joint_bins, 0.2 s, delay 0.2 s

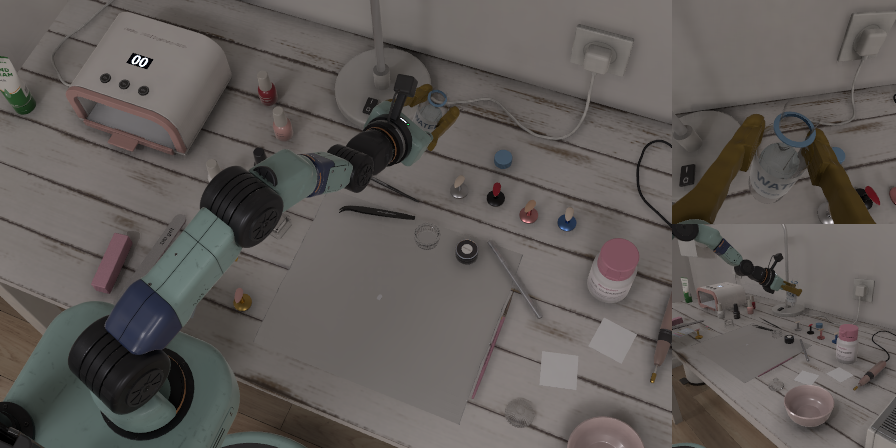R joints 18 66 71 -13 -20 -156, 609 -159 893, 87 -20 -45, -32 -92 -21, 36. Torso joints 698. Camera -107 -444 1995, 39 27 -88, 41 -91 -10

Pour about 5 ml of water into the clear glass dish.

129 116 144 144 144 130 83 128
